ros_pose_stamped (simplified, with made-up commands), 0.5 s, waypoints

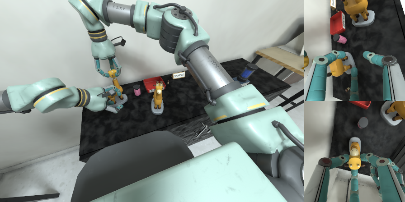R 562 19 203, 1 -2 -100, -98 20 -2, 30, tips 0 -22 146, 21 12 147, -20 12 146. L 440 31 130, 36 -56 -75, -92 -33 -20, 50, tips 0 33 146, 29 -17 146, -28 -17 147. Base. Camera 99 -24 506, 60 -21 -78, -33 -95 0
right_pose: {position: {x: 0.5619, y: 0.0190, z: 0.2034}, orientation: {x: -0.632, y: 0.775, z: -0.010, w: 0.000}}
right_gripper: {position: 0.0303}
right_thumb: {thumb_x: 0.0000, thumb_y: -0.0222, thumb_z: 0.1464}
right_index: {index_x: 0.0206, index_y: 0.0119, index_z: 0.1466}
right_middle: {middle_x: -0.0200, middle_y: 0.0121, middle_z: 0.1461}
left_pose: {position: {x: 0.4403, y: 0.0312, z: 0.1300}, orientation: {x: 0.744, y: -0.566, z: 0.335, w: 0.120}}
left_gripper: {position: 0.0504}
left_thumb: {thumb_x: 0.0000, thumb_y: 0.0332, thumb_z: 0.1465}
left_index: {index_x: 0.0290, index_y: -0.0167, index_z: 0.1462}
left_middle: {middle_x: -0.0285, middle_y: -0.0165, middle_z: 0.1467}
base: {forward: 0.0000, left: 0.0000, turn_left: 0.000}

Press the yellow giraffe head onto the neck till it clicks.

right_pose: {position: {x: 0.5625, y: 0.0171, z: 0.2018}, orientation: {x: -0.632, y: 0.775, z: -0.010, w: 0.000}}
right_gripper: {position: 0.0153}
right_thumb: {thumb_x: 0.0000, thumb_y: -0.0110, thumb_z: 0.1415}
right_index: {index_x: 0.0065, index_y: 0.0028, index_z: 0.1396}
right_middle: {middle_x: -0.0077, middle_y: 0.0051, middle_z: 0.1402}
left_pose: {position: {x: 0.4402, y: 0.0317, z: 0.1299}, orientation: {x: 0.744, y: -0.566, z: 0.335, w: 0.120}}
left_gripper: {position: 0.0502}
left_thumb: {thumb_x: 0.0000, thumb_y: 0.0330, thumb_z: 0.1464}
left_index: {index_x: 0.0291, index_y: -0.0169, index_z: 0.1462}
left_middle: {middle_x: -0.0286, middle_y: -0.0167, middle_z: 0.1468}
base: {forward: 0.0001, left: 0.0000, turn_left: 0.000}
